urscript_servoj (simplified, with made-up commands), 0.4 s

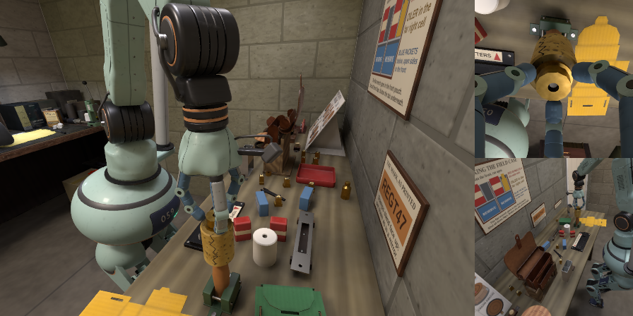R joints 32 7 113 6 52 77, 341 -211 204, 0 0 -100, -38 -92 0, 39, tips 0 -27 146, 24 14 147, -23 13 147. Torso joints 246. Base. Camera 482 -467 430, -33 86 -40, 94 35 -3
servoj([0.5546, 0.1249, 1.9786, 0.1103, 0.9039, 1.3474])
rq_move(186)
set_thumb([0.000, -0.027, 0.146])
set_index([0.024, 0.014, 0.147])
set_middle([-0.023, 0.013, 0.147])
set_torso([0.246])
set_base([0.000, 0.000, 0.0000])

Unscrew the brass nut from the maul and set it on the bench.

servoj([0.5546, 0.1244, 1.9795, 0.1106, 0.9024, 2.2347])
rq_move(202)
set_thumb([0.000, -0.023, 0.147])
set_index([0.019, 0.011, 0.147])
set_middle([-0.018, 0.010, 0.147])
set_base([0.000, 0.000, 0.0001])
